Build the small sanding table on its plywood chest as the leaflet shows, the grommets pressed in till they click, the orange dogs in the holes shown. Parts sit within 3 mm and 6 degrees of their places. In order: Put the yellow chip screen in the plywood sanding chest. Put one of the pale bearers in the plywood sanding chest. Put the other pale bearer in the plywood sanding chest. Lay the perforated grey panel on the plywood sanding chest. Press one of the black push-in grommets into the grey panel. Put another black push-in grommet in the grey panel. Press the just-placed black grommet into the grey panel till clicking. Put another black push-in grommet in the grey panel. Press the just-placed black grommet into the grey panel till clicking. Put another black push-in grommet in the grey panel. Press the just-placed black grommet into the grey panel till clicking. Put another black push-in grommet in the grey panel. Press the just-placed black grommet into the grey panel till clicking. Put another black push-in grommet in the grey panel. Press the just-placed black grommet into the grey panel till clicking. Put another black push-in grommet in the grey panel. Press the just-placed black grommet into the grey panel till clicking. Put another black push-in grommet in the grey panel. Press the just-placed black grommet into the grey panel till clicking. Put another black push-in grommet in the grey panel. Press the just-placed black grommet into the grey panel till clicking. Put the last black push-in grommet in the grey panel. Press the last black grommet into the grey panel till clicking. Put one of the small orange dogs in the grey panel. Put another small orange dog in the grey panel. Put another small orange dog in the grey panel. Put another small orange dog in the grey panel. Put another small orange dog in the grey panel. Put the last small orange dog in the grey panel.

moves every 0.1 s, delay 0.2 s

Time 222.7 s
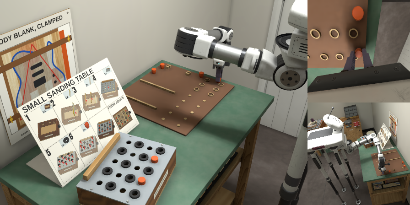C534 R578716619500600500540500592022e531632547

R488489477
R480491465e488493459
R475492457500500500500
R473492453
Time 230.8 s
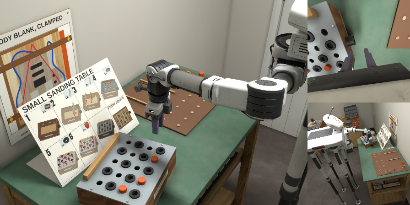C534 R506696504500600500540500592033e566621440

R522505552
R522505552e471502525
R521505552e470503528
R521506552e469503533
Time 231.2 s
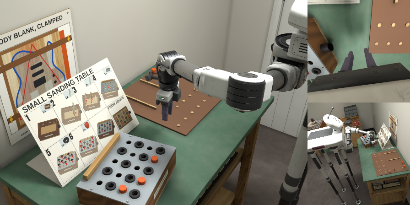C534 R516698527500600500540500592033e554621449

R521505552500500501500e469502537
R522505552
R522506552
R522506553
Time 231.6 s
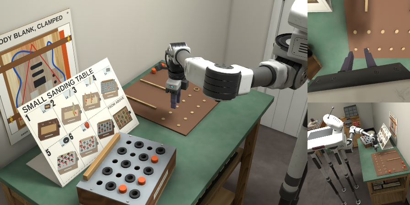C534 R525701549499600500540500592033e541621465

R522505553
R522505552
R521505552
R522505552
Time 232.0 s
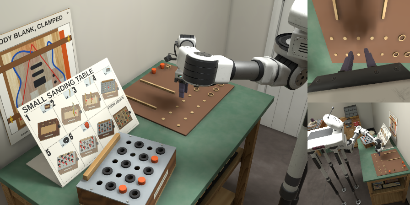C534 R535703574499600499540501592033e530623487

R522505552
R522505552501500500500
R522505552
R522505552
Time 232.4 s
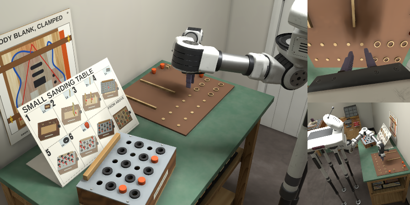C534 R543705594500600499540501592033e526625511

R522505552
R522504552
R521504550
R517505541
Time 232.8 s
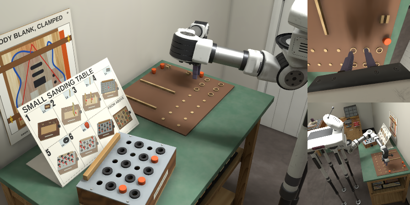C534 R553708619500600499540501592033e528629535

R512505530501500500500
R507505517
R503504507
hold
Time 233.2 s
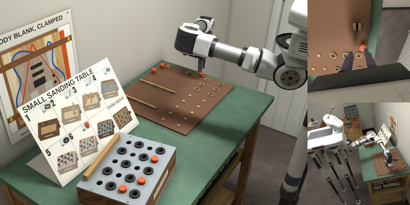C534 R559710633500600500540500592033e532632549

R500501500
hold
hold
hold
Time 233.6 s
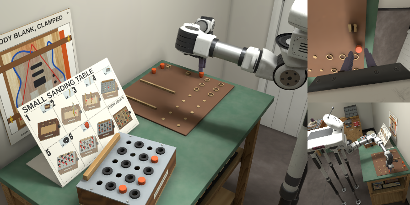C534 R559711633500600500540500592033e532632549

R499506500
R499512501
R499515501
R499514500
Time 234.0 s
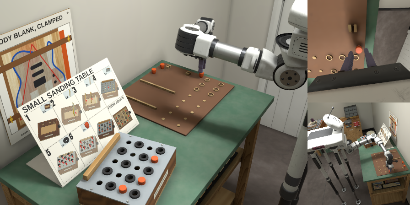C534 R559713633500600500540500592033e532633549

R500509500
R500503500
hold
R500500500500500500467
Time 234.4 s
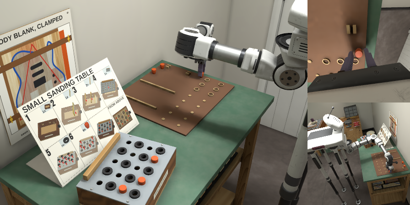C534 R559717633500600500540500592033e532635550

hold
hold
hold
hold
hold
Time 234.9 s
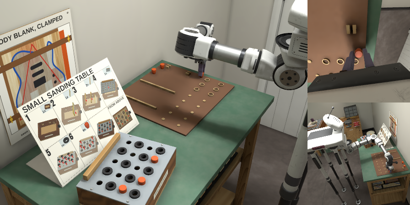C534 R559717633500600500540500592022e532635550

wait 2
R499493499
R499487497e498498495
R495486487e494494484
R490490475
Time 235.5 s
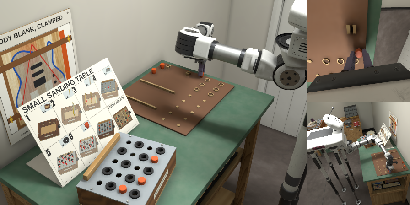C534 R559715633500600500540500592022e532635549

R484491462
R481492453
R479492449
R478493449
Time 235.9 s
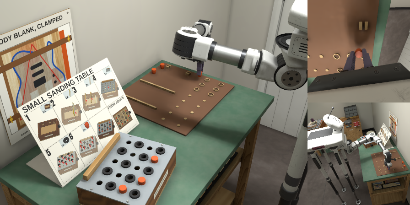C534 R553710618500600501540499592022e527630533

R478493448
R478493448499500500500
R478492448
R479493448
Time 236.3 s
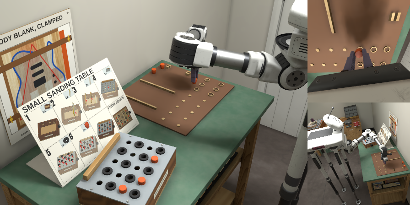C534 R545708598500600501540499592022e526626509

R479493448
R479493448
R479492448e519496447
R479492448
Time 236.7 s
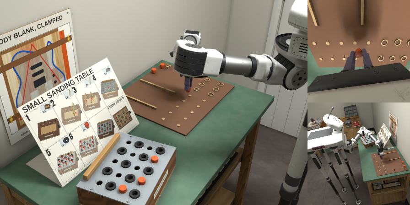C534 R535704573500600501540499592022e531622485

R478493448
R478493448
R479492449
R479492448
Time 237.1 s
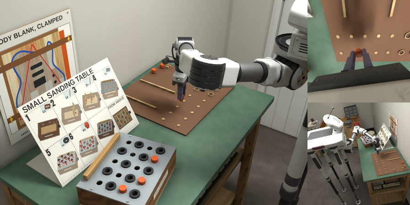C534 R527701554500600501540499592022e542621464

R479493448
R479493448
R479492449
R479492449
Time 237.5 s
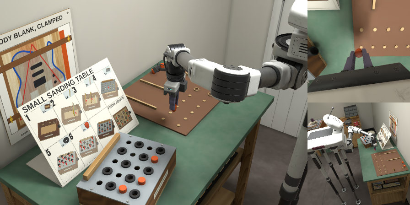C534 R518698532500600501540499592022e556620449

R479493448
R479493448
R479492449
R479492449
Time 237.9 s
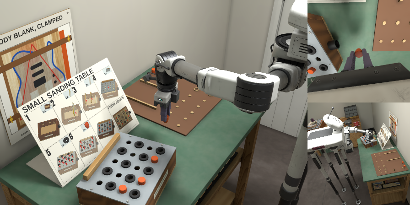C534 R508694507499600501540499592022e567620439

R480494450
R481496453
R486501464
R490505477
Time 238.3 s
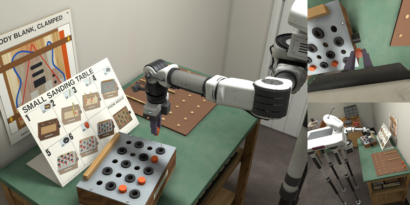C534 R500692488499600501540499592022e574621435

R495507489
R498507497
R500504500
hold
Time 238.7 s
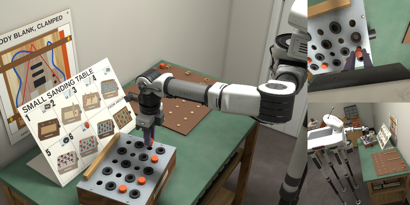C534 R496694479499600501540500592022e575623434

hold
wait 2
R500503501
R500506501e497506500
R500508501e498507499
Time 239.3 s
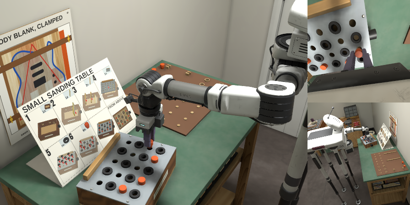C534 R497695479499600501540500592022e575623434

R500508500e499506499
R500509500
R500508500
R500504500
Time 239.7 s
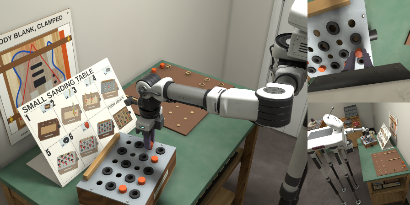C534 R497698479499600501540500592022e574626434

hold
hold
R500500500500500500510
R500500500500500500506
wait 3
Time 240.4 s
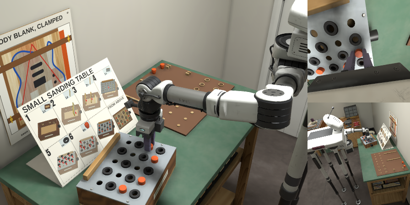C534 R497699479499600501540500592022e574626434

hold
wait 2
R500494500
R500487502500500500505
R501485509500502500500
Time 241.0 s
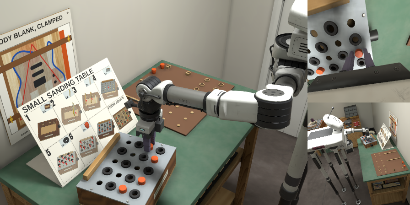C534 R497698479499600501540500592028e574626434

R502488519500504500500
R503494534500507500500
R504499546500509500500
R505503553500510500500
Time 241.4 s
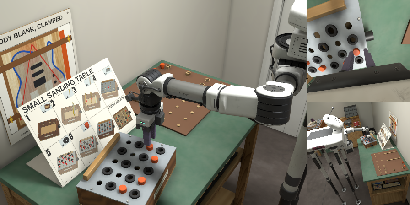C534 R497693487499600501545500589033e572623436

R505504555500510500500
R505505555500511500500
R504506555500511500500
R505506555500511500500
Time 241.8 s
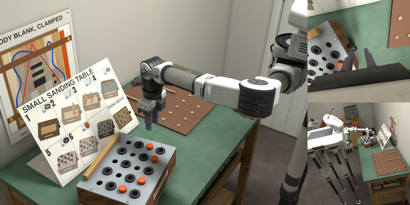C534 R499694508499600501557500582033e560623444

R505505555500511500500
R505505555500511500500
R505506556500510500500
R505506556500510500500
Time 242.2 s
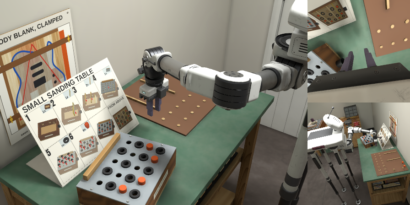C534 R501697531499600500570500572033e546624457

R505505555501511500500
R505505555501511500500
R505506555500511500500
R505505556500511500500
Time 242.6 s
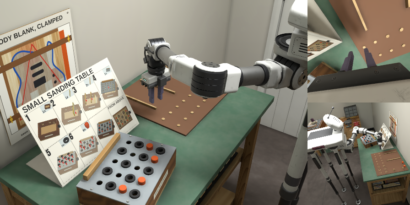C534 R503699555500600500580500560033e535626474

R505505555501511500500
R505505555501511500500e486511547
R505506555500510500500e489511549
R505506555500510501500e492510551
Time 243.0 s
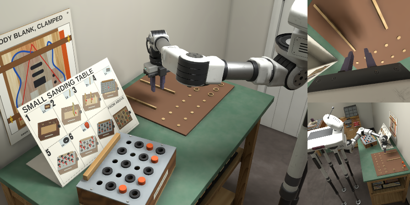C534 R505702579500600500589500546033e527629495

R505506555500511501500
R505505555501511500500
R505505555501511500500
R505505555500511500500
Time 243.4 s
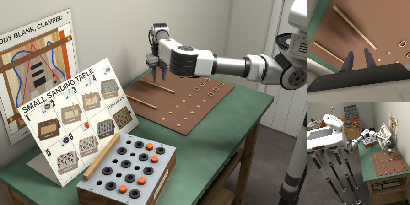C534 R507704602500600500595500531033e524634517

R505505555500511501500
R505505555501510501500
R505505555501510500500
R505505555500511500500
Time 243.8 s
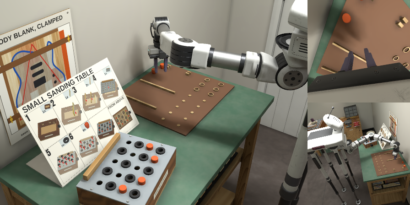C534 R509707626500600500599500516033e528638541

R505506553500511500500
R504506543501509501500
R502505532501506501500
R500504518501503501500
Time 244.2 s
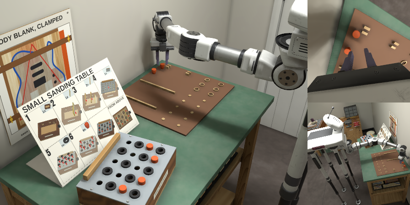C534 R512709651501600499600499499033e541642566

R500504508
hold
hold
hold
